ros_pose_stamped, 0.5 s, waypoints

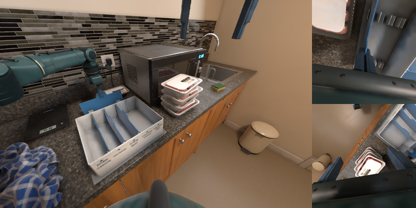R 401 -114 1314, 0 0 -100, 0 100 0, 110. L 613 322 1017, 0 -1 -100, -76 -65 1, 3. Base. Head 1 37. Camera 116 2 1325, 80 2 -60, 2 -100 0
right_pose: {position: {x: 0.4009, y: -0.1138, z: 1.3144}, orientation: {x: 0.000, y: 1.000, z: 0.000, w: 0.000}}
right_gripper: {position: 0.1100}
left_pose: {position: {x: 0.6125, y: 0.3225, z: 1.0167}, orientation: {x: 0.909, y: -0.416, z: 0.002, w: 0.004}}
left_gripper: {position: 0.0025}
base: {forward: 0.0000, left: 0.0000, turn_left: 0.000}
head: {pan: 0.023, tilt: 0.638}

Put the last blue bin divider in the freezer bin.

left_pose: {position: {x: 0.5942, y: 0.3073, z: 1.0999}, orientation: {x: 0.908, y: -0.419, z: 0.002, w: 0.004}}
left_gripper: {position: 0.0000}
base: {forward: 0.0000, left: -0.0001, turn_left: 0.000}
head: {pan: 0.022, tilt: 0.636}
